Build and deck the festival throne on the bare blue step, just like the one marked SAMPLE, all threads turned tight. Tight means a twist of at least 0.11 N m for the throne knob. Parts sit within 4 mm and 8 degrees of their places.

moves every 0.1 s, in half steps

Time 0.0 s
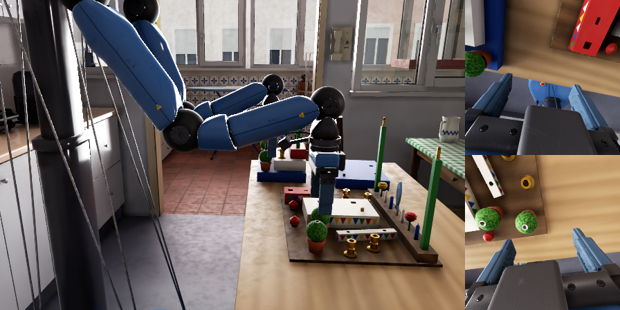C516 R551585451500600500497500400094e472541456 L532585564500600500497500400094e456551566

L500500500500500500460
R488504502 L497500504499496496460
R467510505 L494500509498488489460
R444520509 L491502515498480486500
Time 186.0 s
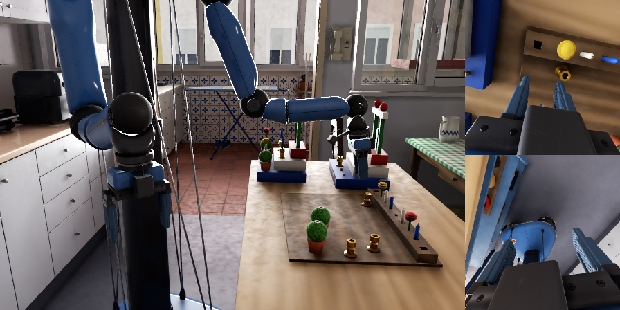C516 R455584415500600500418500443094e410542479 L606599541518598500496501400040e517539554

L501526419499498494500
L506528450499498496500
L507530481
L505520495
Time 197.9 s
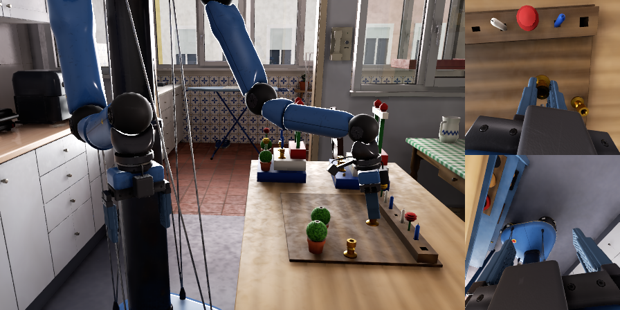C516 R455584415500600500418500443094e410542479 L592603475520598493470500405020e520533530

L524474599
L524478599502502500500
L522480599
L522482599500502500500
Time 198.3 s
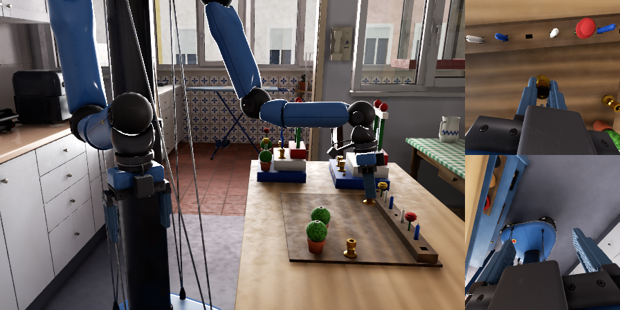C516 R455584415500600500418500443094e410542479 L598597500519598493468500405020e517538541

L522484599
L522484601500502500500
L524484601
L524486601502502500500
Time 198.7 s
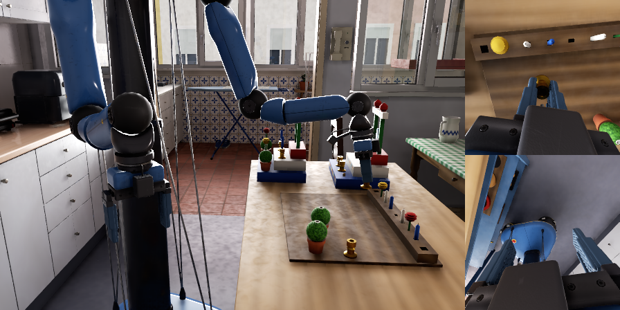C516 R455583415500600500418500443094e410542479 L603594522519598492467499406020e515539549

L524486599
L522486599
L522488601500502498500
L522488601
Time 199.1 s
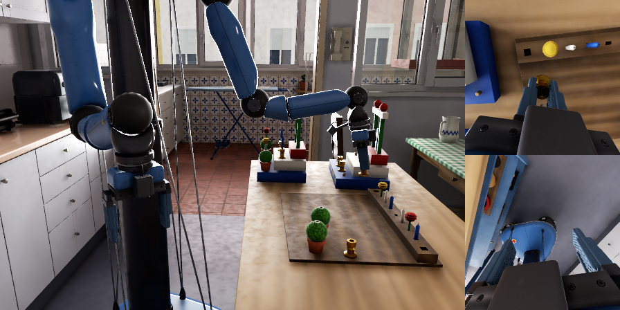C516 R455584415500600500418500443094e410542479 L608592542520598492466500406020e517539555

L524488601502502500500
L524490599
L522490601500502500500
L522490601
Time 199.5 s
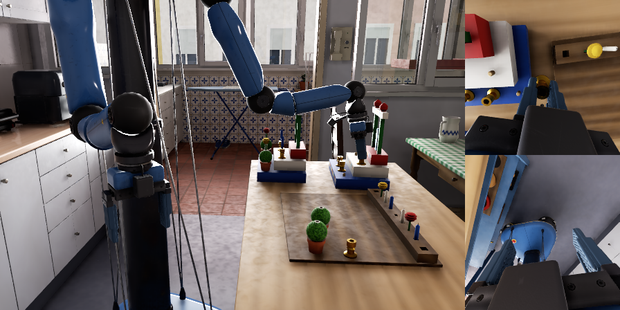C516 R455584415500600500418500443094e410542479 L614589568519598492464499407020e522537562

L524490599
L522492601502502500500
L522492601
L524492601500502500500
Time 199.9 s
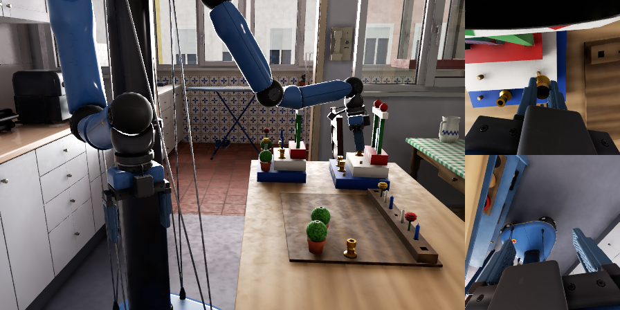C516 R455583415500600500418500443094e410542479 L619588590519598492463500407020e530533571

L524494601
L522496599
L521500595502502500500
L519504584
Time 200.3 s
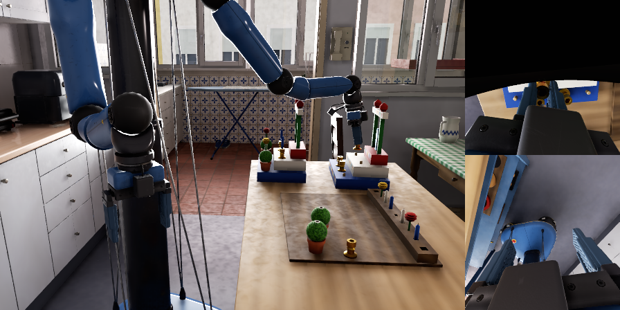C516 R455583415500600500418500443094e410542479 L624588612518598492461499408020e539524582

L513512559
L505516529500500498500
L502510511
hold
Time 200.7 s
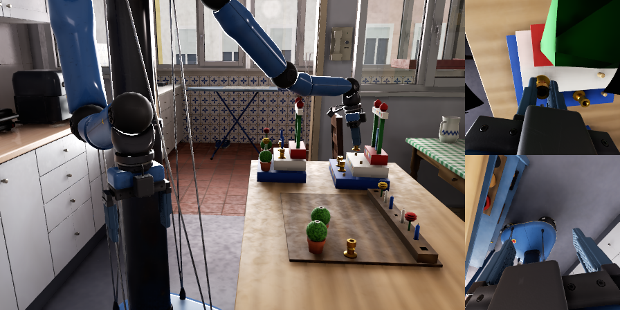C516 R455583415500600500418500443094e410542479 L625591618519598492461500408020e544518588

hold
hold
L500506498
L500514498
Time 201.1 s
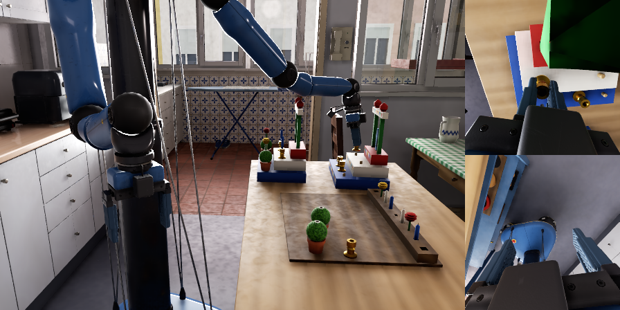C516 R455583415500600500418500443094e410542479 L625591618519598492461500408020e544518588

L500516500
L500516500
L498518500
L498518500
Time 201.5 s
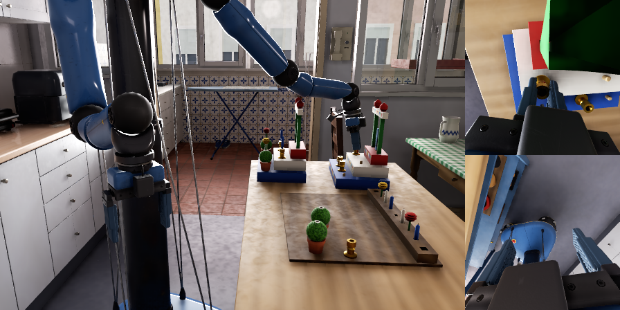C516 R455583415500600500418500443094e410542479 L625596618519598492461500408020e545517588

L500512500
hold
hold
hold
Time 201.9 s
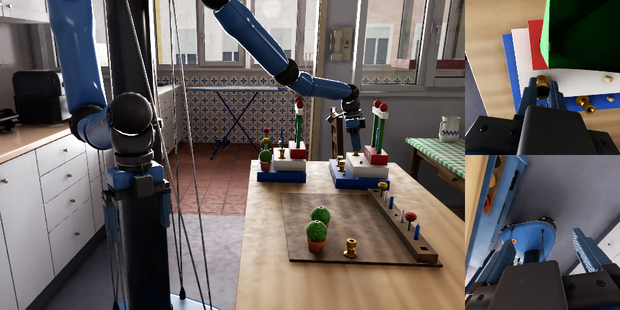C516 R455583415500600500418500443094e410542479 L625596618519598492461500408020e546516588

L498502500500500500515
hold
hold
hold
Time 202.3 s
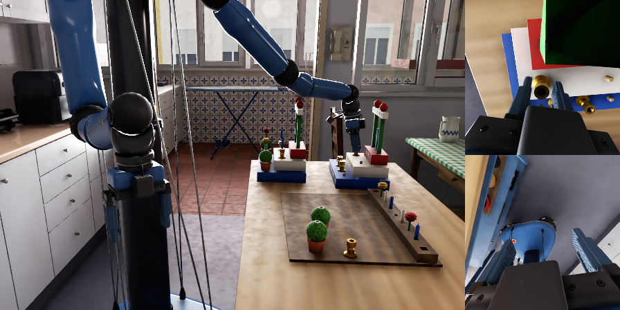C516 R455584415500600500418500443094e410542479 L625597618519598492461500408035e545517588

hold
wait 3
L496474501
L491450503
L487446496
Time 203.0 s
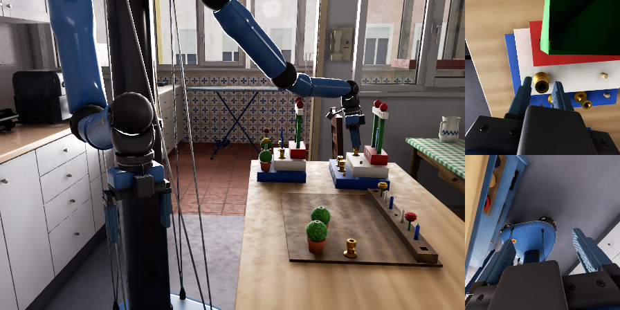C516 R455583415500600500418500443094e410542479 L624591618519598492461500408035e543519587

L483450483500500500505
L475462453
L468474426500498502500
L464484409
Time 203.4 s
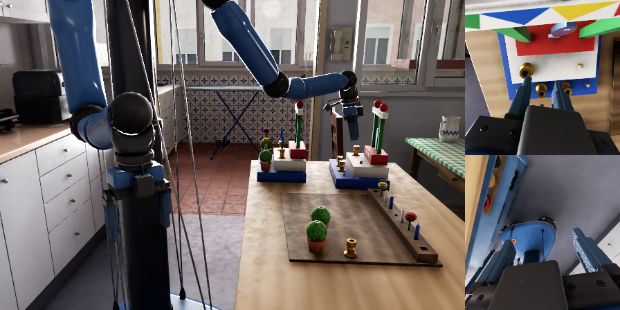C516 R455583415500600500418500443094e410542479 L620583611520598492461500408035e535528580

L463490403500498500500
L464496401
L466500401
L466502401498498502500
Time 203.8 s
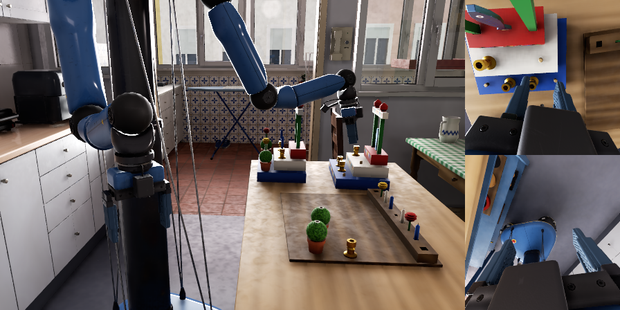C516 R455584415500600500418500443094e410542479 L611581587520598493463501407040e524536569

L466502401
L466504401500498500500
L468506401
L467506403
